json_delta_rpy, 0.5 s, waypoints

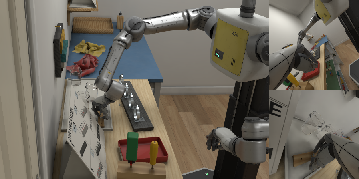R 665 -231 25, -15 -7 -99, 44 -90 0, 8, tips 17 33 122, 18 68 123, 7 47 80, -11 44 71. L 431 372 193, -3 -47 -88, 6 88 -47, 0, tips 19 -53 132, 24 -61 136, 6 -49 132, -11 -55 131. Camera 1207 1177 968, -41 -79 -46, -90 43 6

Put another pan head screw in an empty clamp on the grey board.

{"right": {"position": {"x": -0.1, "y": -0.2, "z": 0.3}, "grip": 0.00, "thumb": {"thumb_x": 1.4, "thumb_y": 6.7, "thumb_z": 0.1}, "index": {"index_x": 1.1, "index_y": -8.7, "index_z": 0.2}, "middle": {"middle_x": -0.1, "middle_y": -0.1, "middle_z": -0.2}, "ring": {"ring_x": 0.0, "ring_y": 0.1, "ring_z": -0.7}}, "left": {"rotation": {"roll": 0.1, "pitch": 0.0, "yaw": 0.0}, "thumb": {"thumb_x": 2.0, "thumb_y": -21.0, "thumb_z": -11.0}, "index": {"index_x": -2.6, "index_y": 19.0, "index_z": -8.2}, "middle": {"middle_x": 0.0, "middle_y": 1.9, "middle_z": -1.0}, "ring": {"ring_x": 0.0, "ring_y": 0.1, "ring_z": 0.0}}}
